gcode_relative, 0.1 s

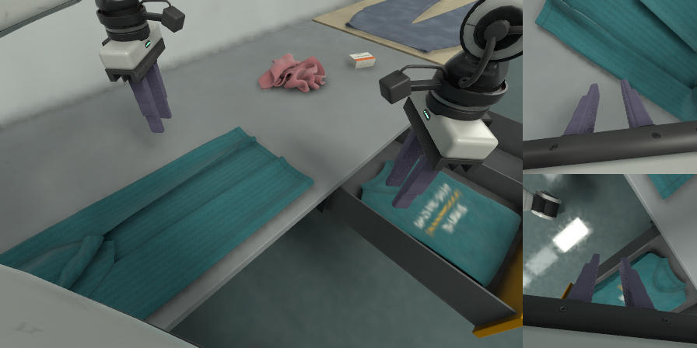R 470 -100 276, 0 -1 -100, 97 26 0, 35. L 482 374 292, 0 0 -100, -96 -26 0, 37. Base. Head 20 49. Camera 143 27 619, 62 23 -75, 34 -94 0

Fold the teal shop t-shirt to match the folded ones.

T1 G91 G1 X3.6 Y15.9 Z-2.5 A0.0 B0.0 C-3.4 S37.5
T2 G91 G1 X10.9 Y-7.7 Z-4.2 A-0.1 B0.0 C-3.8 S36.9
